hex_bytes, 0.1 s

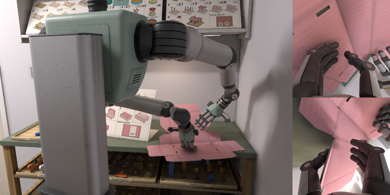R 305 429 1250, -62 78 13, -54 -30 -79, 46, tips 0 -34 145, 23 31 146, 0 31 146, -23 31 146. L 222 481 1125, 31 77 56, 37 -64 68, 13, tips 0 17 145, 23 -15 147, 0 -14 147, -23 -15 147. Base. Camera 508, 0 21 98, 100 2 0

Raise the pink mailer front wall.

8218447C37E283E6C6A46800800800800800800800800800800800800800800800800800800E24800800800800800800800800800800800800800800800
